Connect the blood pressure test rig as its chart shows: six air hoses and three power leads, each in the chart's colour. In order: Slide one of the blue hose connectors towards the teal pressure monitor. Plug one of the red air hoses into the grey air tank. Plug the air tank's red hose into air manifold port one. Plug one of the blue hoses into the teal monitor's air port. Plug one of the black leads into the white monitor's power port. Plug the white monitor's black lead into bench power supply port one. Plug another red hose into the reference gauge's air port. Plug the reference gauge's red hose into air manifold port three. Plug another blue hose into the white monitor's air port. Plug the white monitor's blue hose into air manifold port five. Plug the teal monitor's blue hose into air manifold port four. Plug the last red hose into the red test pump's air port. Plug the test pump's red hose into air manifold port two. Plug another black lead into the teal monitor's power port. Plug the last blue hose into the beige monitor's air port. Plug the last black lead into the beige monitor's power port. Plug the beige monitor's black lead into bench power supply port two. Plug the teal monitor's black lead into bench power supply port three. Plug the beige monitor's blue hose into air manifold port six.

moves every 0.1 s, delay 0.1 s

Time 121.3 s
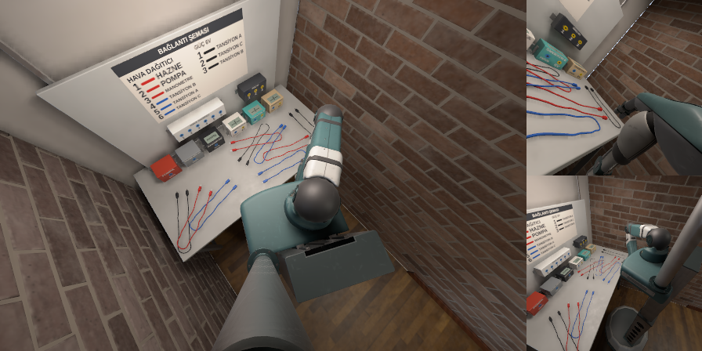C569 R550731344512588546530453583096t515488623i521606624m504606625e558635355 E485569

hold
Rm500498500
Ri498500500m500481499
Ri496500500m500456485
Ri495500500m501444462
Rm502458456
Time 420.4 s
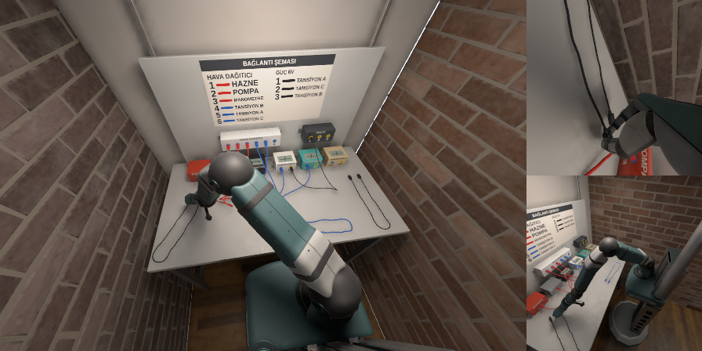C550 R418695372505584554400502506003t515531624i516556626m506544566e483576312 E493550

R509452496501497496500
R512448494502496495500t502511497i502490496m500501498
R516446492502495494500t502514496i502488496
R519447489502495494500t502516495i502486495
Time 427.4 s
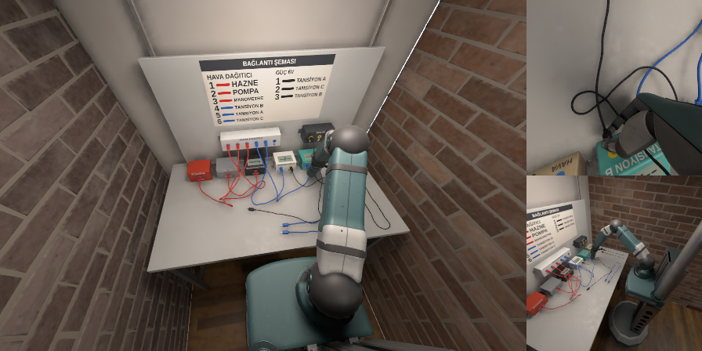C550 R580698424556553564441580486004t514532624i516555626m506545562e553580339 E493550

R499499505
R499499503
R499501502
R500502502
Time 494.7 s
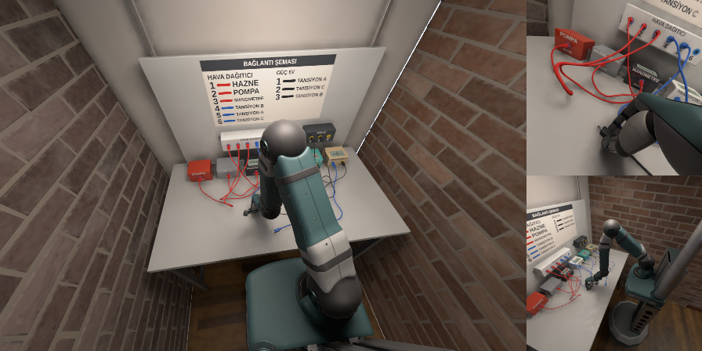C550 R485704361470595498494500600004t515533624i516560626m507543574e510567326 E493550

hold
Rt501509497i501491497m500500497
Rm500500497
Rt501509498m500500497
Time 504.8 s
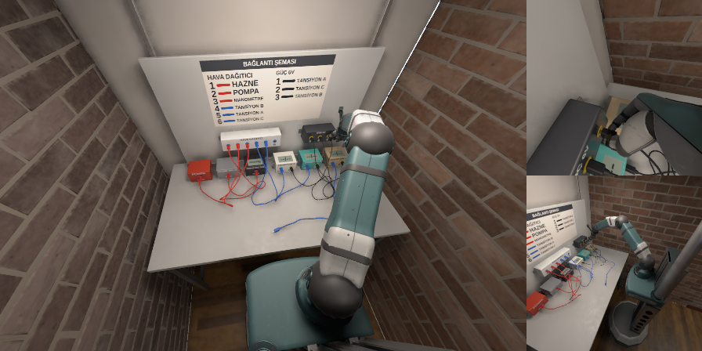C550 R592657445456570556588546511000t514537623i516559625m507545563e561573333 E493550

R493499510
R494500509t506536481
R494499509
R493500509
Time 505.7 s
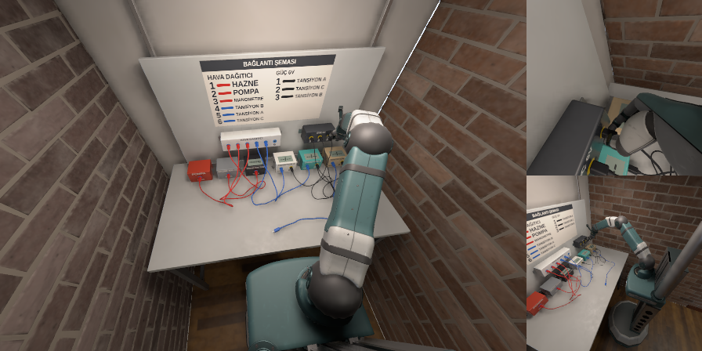C550 R592656446456570557588546511000t514537623i516559625m507545563e562574333 E493550

R500501500
R500501500
hold
hold
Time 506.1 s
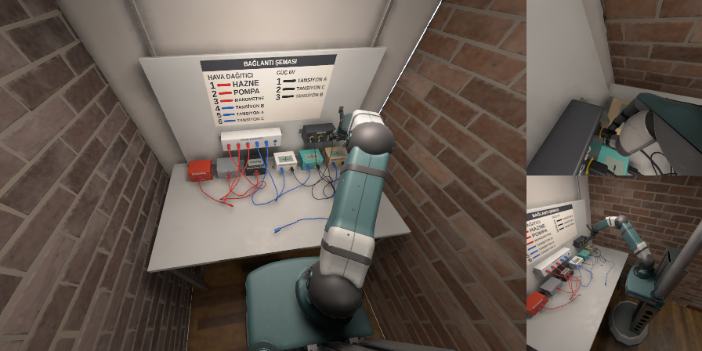C550 R592656445457570557589545512000t515537623i516559625m507545563e562573333 E493550

Rt502520492i504480492
Rt500501500i500500501
Rt500498500i499502500
Rt500496500i497504500
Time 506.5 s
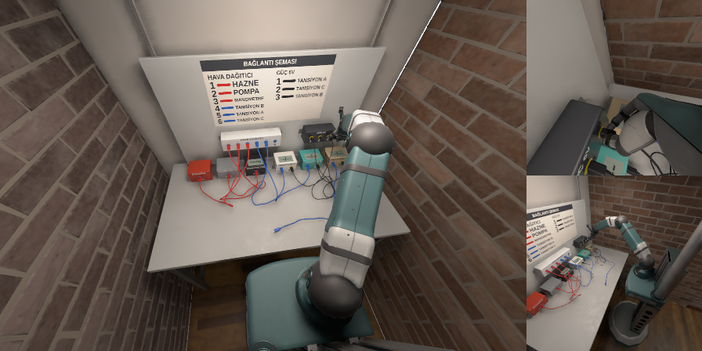C550 R592657445457570557589545512003t515535624i517561626m507545563e562573333 E493550

R499501501t500489500i498510499m500500502
Rt501487500i499511499m500497504
R500500500t500491500i499506499m499499507
Rt500497500i500501500m499500506
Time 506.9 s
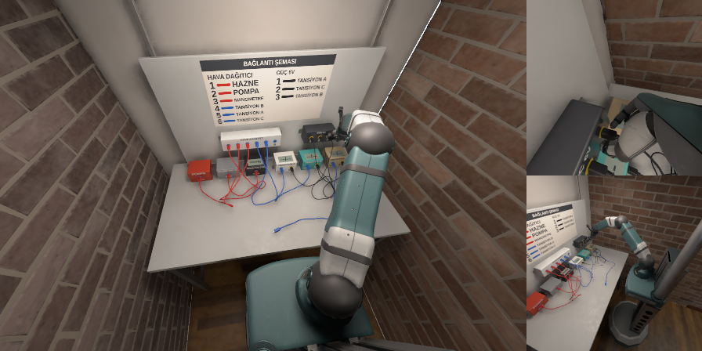C550 R592657445457570557588545512018t515523624i515571625m507543567e562573333 E493550

Rm500500506
Rm500500502
Rm500500502
Rm500500502
R502497495500501500500
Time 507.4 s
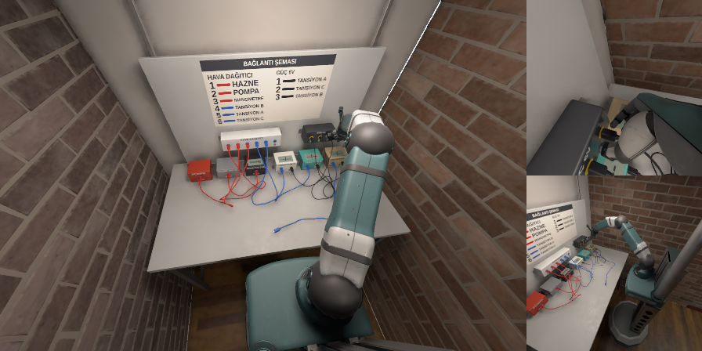C550 R592657445457570557589545512018t515524624i515570625m506543572e562573333 E493550

R506491487500502500500m500500502
R511487474500503500500m500501501
R513488460500504500500
R512491450500505500500
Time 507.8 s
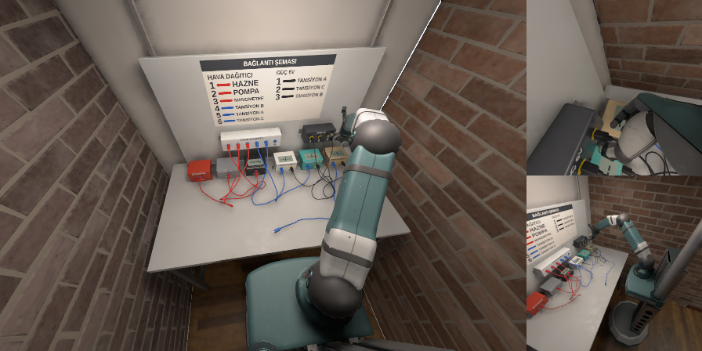C550 R595653437459570559589545509018t515524624i515570625m506543574e562565325 E493550

R511495443500505500500
R508498444499505500500
R506500450499505500500
R504501460499504500500
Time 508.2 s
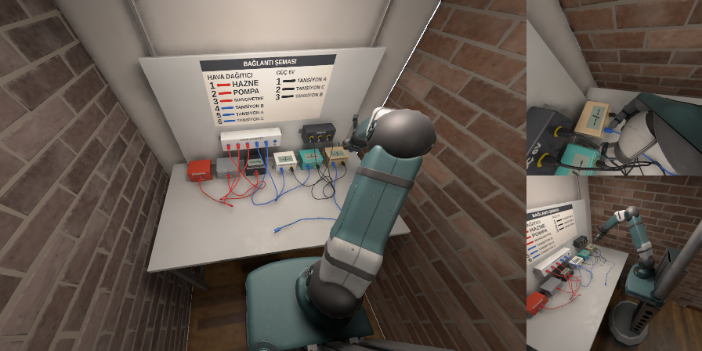C550 R600651414463569562589545503018t515524624i515570625m506544574e560553311 E493550

R503501472
R502501484499501500500
R501501493
hold
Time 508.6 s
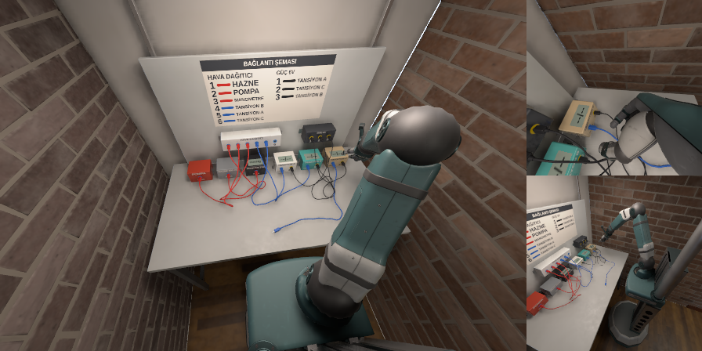C550 R601651404465570563589545500018t515524624i515570625m506544574e560550307 E493550

hold
hold
B496500500
B485500500
B470500500
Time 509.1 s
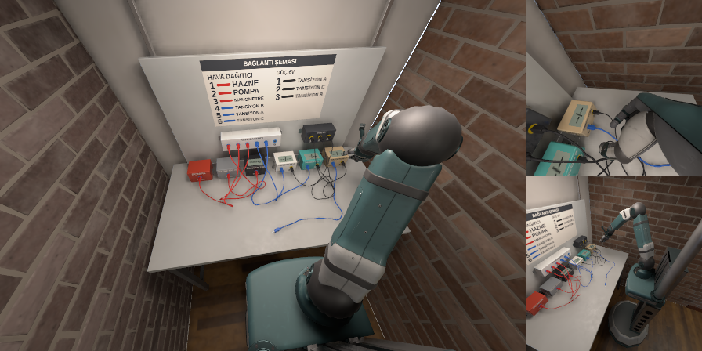C550 R601652403465570562589545499018t515524624i515570625m506544574e560550304 E493550

B457500499
B447500499
B443500499
B444500500
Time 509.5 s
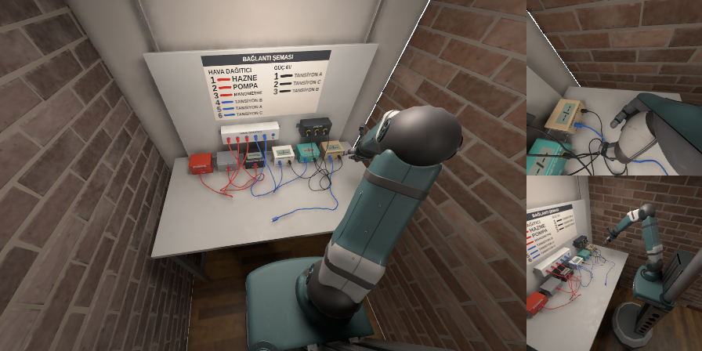C550 R601652404465570562589545500018t515524624i515570625m506544574e560550303 E493550

B450500500
B461500500
B476500500
B491500500
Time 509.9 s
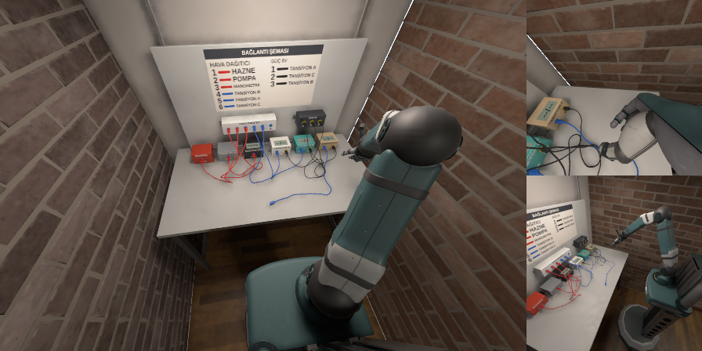C550 R601651404465570563589545500018t515524624i515570625m506544574e560550307 E493550

hold
hold
hold
hold
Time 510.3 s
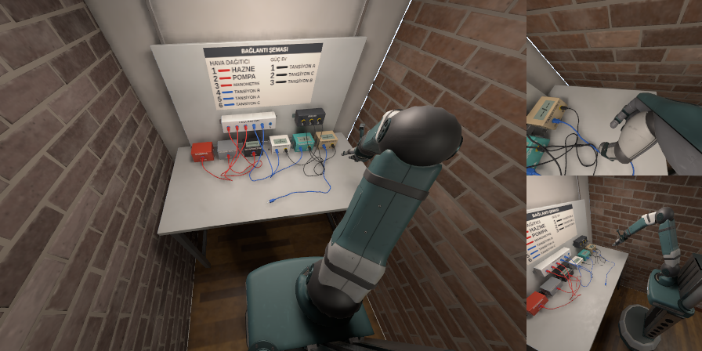C550 R601652404465570562589545500018t515524624i515570625m506544574e560550306 E493550

hold
R489503501499494498500t500497500i500503500
R477505501498488495500t500485500i500515500
R463508501497481492500i500515500
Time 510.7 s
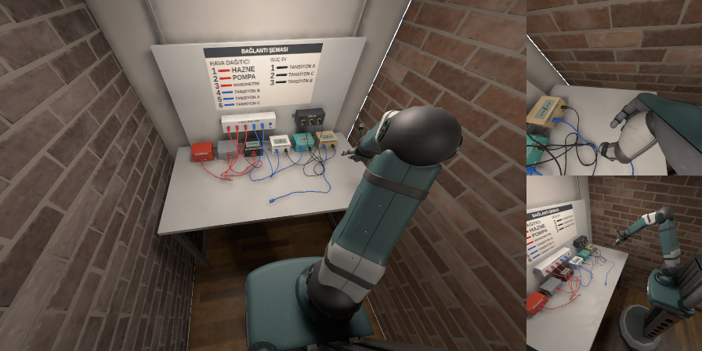C550 R597653404463571560590543504020t515522624i515572625m506544574e558549307 E493550

R452510500496475489500
R445510497496470487500t500495500
R441509494496468486500
R440509491496467485500
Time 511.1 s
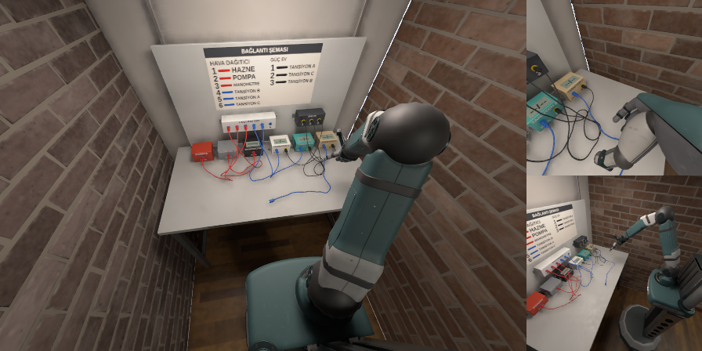C550 R577657402458581540589528537041t515509624i515585625m506544574e552548306 E493550

R439508489496467485500
R440508485497466485500
R441508481498466485500
R442510477499466485500
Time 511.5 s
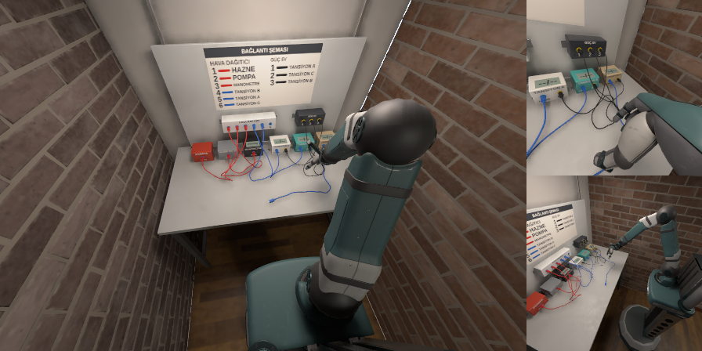C550 R553661395464592515565513575041t515508624i515585625m506544574e544545304 E493550

R444513475499466485500
R447518472500466484500
R450524470500466485500
R456533472501469486500
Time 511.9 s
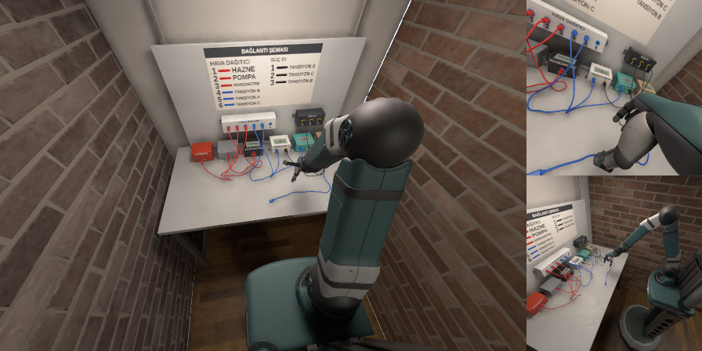C550 R533668383484599501522502598041t515508624i515585625m506544574e538545303 E493550

R462542477501473488500
R473546487501481492500
R483543496501489496500
R490533501500495498500
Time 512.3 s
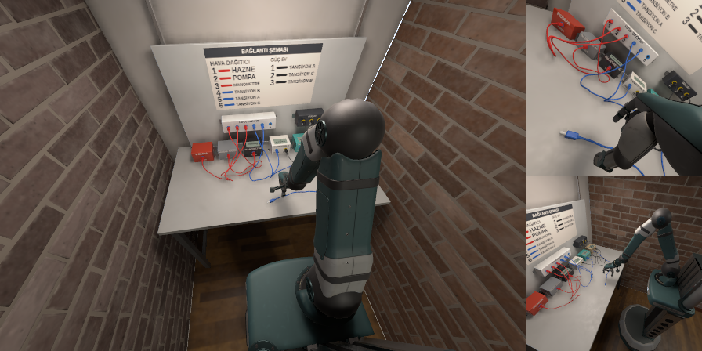C550 R521685376500600500488500599041t515508624i515585625m506544574e532553316 E493550

R495522502
R498511501
hold
hold
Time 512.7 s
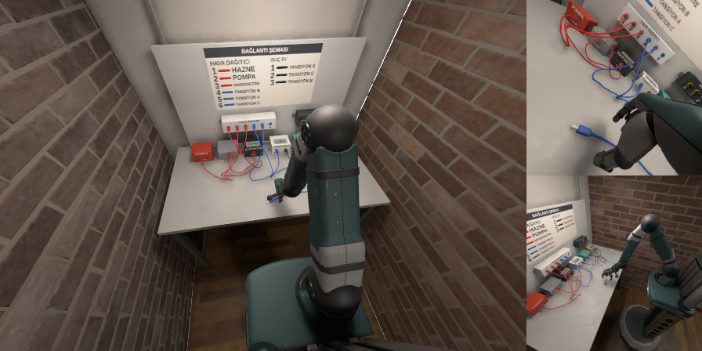C550 R519693376501600500485500599041t515508624i515585625m506544574e530557321 E493550

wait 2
Rt501507500i500494500
Rt501514500i500488500
Rt500513500i500488500
Rt500502500i500498500
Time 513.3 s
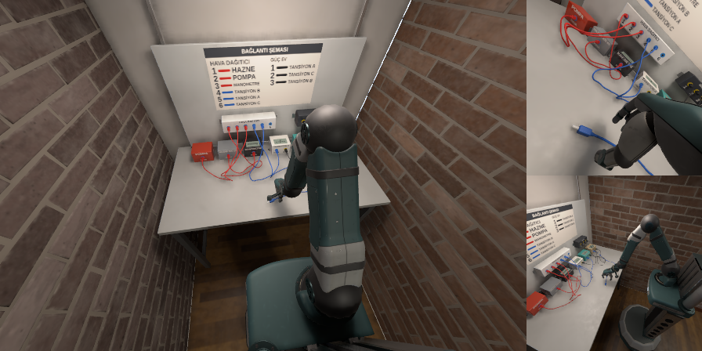C550 R519693376500600500485500599029t515517624i515577625m506544574e530557321 E493550

Rt500507499i501492499m500500498
Rt500502500i500497500m500500501
Rm500500501
Rt500504500i500495500m500500501
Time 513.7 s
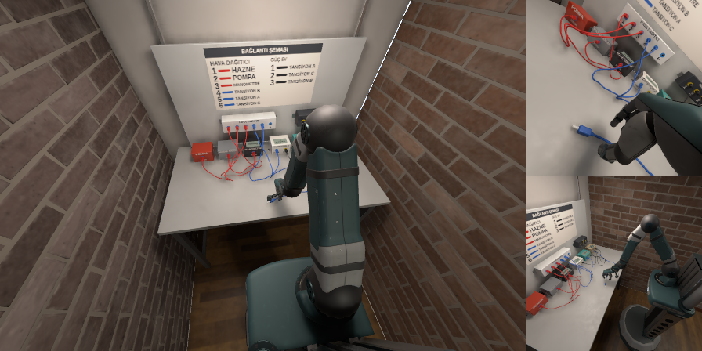C550 R519693376500600500485500599020t515522624i516571625m507544574e530557321 E493550

Rt501512498i501487497m500500497
Rt500499500i500501500m499500500
R499501500t499496501m500500501
R494503499500499500500m500500502
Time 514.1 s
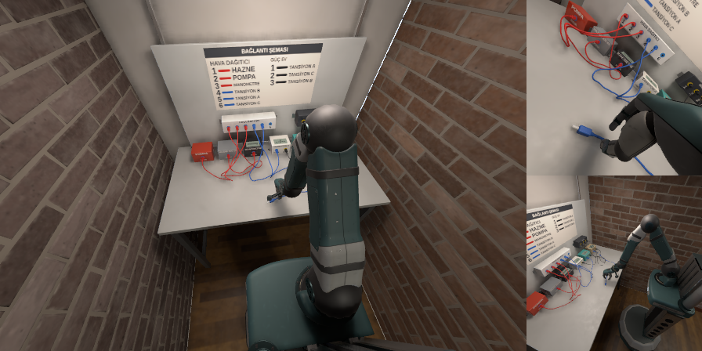C550 R519693376500600500485500599013t516527624i516566624m506544573e530557321 E493550

R489507498501497500500t500497500
R485513498501496500500
R484518497500496500500
R488519498500497500500
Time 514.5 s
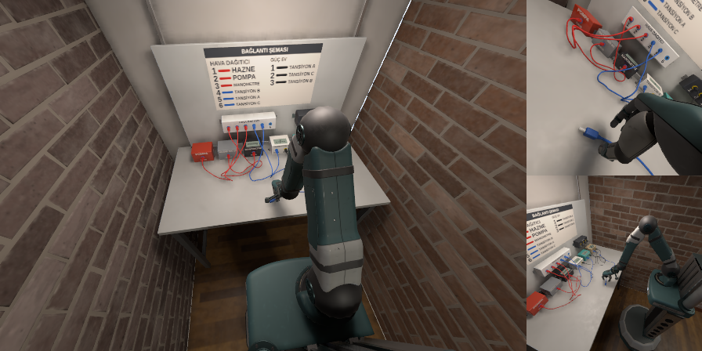C550 R514697376500600501481499598020t515522624i516571625m506544574e527561325 E493550

R494517499
R497512499
R498508499
R499504500
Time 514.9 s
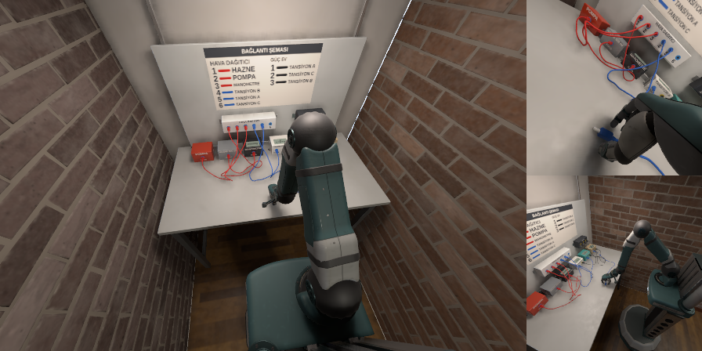C550 R511704375500600501479500598020t515522624i516571625m506544574e525566329 E493550

hold
hold
hold
Ri499500500
R501500500
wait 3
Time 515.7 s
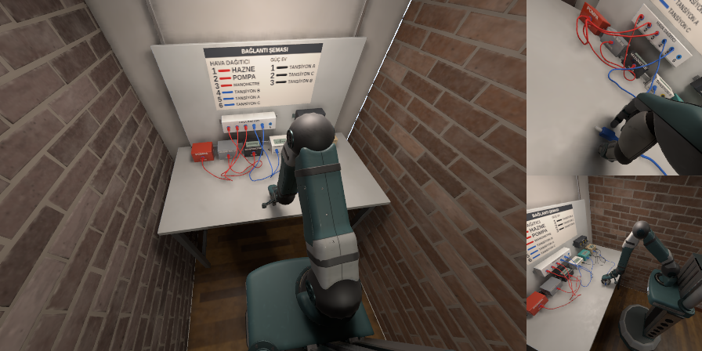C550 R511704375500600501479499598020t515522624i515571625m506544574e525566329 E493550

Rt500504500i500495500
hold
Ri500495500
Rt500503500i501495500
Rt500503500i501495500
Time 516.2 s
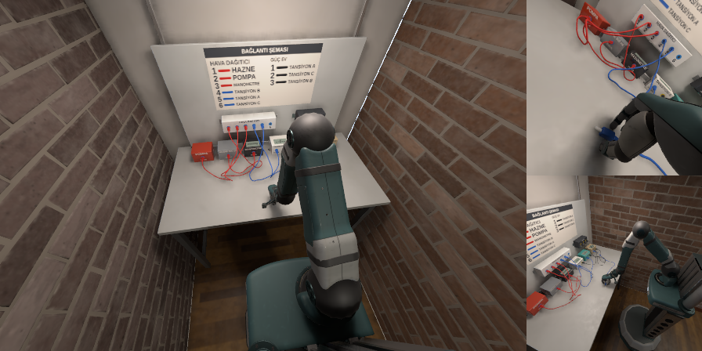C550 R511704375500600501479499598014t515526624i515566626m506544574e525566329 E493550

Ri501494500
Rt500503500i500494500
Rt500503500i500494500
Rt500503501i501494500
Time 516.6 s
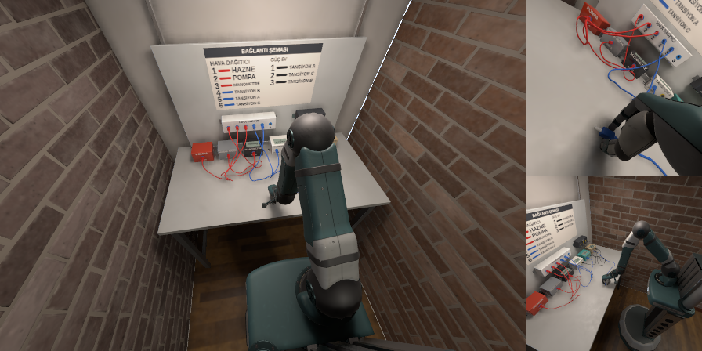C550 R511704375500600501479499598007t515529624i516560626m506544574e525566329 E493550

Rt500503501i501493500
Rt500504500
Rt500503499i500496498
Rt500507498i501492497m500500498
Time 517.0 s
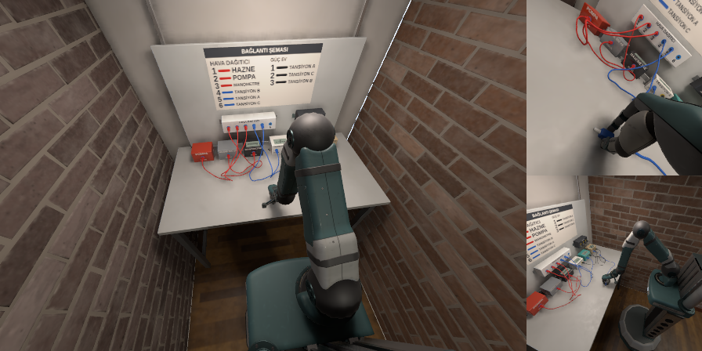C550 R511704375500600501479499598004t515531625i516557627m506544574e525566329 E493550

Rt501511496i502489495m500500497
Ri502489496m500500497
Rt501511497i502488496m500500497
Rm500500497
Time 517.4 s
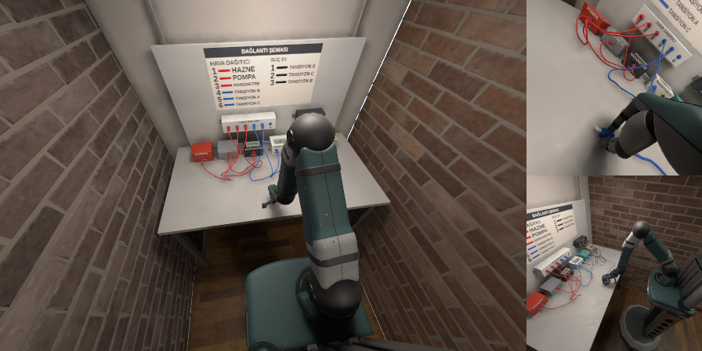C550 R511704375500600501479499598003t516532624i516556626m506544571e525566329 E493550

Rm500500497
Rm500500497
hold
Rm500500497
hold
R500501500
